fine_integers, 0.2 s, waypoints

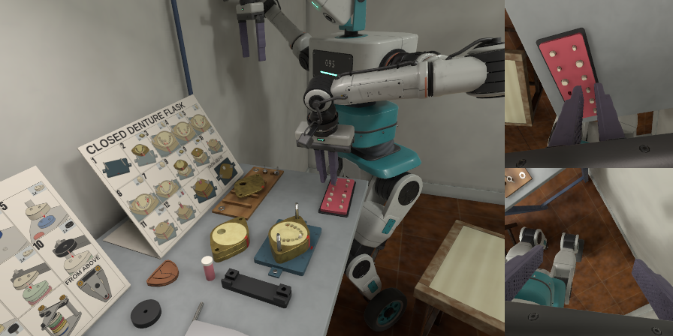R 310 -230 335, 0 0 -100, 0 -100 0, 128. L 336 255 69, -24 -18 -96, 60 -80 0, 17. Base. Camera 786 852 497, -32 -83 -46, -91 41 -9
31021,-23037,33544,-31414,-3,16,12800,33617,25518,6917,28631,9557,-4335,1677,0,0,0

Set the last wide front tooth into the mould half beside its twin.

31001,-23019,33562,-31415,-3,-2,12800,26898,20156,5113,27701,10900,-4848,1677,-2,4,2
